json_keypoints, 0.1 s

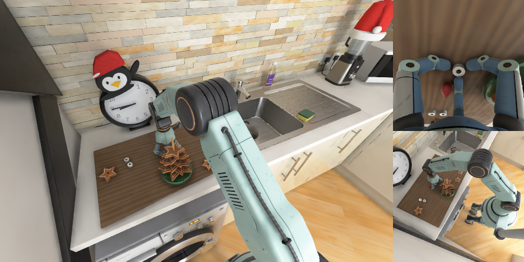R 575 37 919, -1 0 -100, -97 25 1, 32, tips 0 -24 133, 21 12 133, -21 12 132. Base. Camera 45 170 1539, 64 -36 -68, -49 -87 0
{"arm": {"points": [575.9, 37.5, 1039.0, 600.4, 30.7, 918.8, 549.8, 43.9, 919.2], "thumb": [0.0, -24.3, 132.9], "index": [20.9, 12.1, 132.8], "middle": [-20.7, 12.1, 132.3]}, "base": [0.0, 0.0, 0.000]}

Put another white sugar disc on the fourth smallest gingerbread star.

{"arm": {"points": [575.9, 37.4, 1039.1, 594.9, 32.1, 919.0, 555.2, 42.5, 919.3], "thumb": [0.0, -17.3, 132.9], "index": [15.9, 9.1, 132.8], "middle": [-16.7, 10.1, 132.3]}, "base": [0.1, -0.1, 0.000]}
